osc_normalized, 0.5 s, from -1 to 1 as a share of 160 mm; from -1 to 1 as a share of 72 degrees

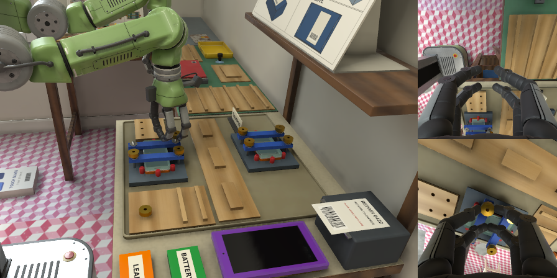R 491 -89 73, 2 1 -100, 41 -91 0, 19, tips 19 -17 146, 18 18 146, -18 6 143, -18 -6 143. L 500 217 121, 0 0 -100, 100 -4 0, 21, tips 19 19 147, 18 -18 146, -18 -18 146, -18 18 146. Base. Camera 409 -824 512, 21 83 -52, 98 -21 5

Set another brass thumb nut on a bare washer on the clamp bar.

[0.000, 0.002, -0.030, 0.000, 0.000, 0.000, 0.93, 0.000, 0.000, 0.000, 0.000, 0.000, 0.000, 0.000, 0.000, 0.000, 0.000, 0.000, 0.000, 0.000, 0.000, 0.000, 0.000, 0.000, 0.000, 0.67, 0.000, 0.000, 0.000, 0.000, 0.000, 0.000, 0.000, 0.000, 0.000, 0.000, 0.000, 0.000, 0.000, 0.000, 0.000]
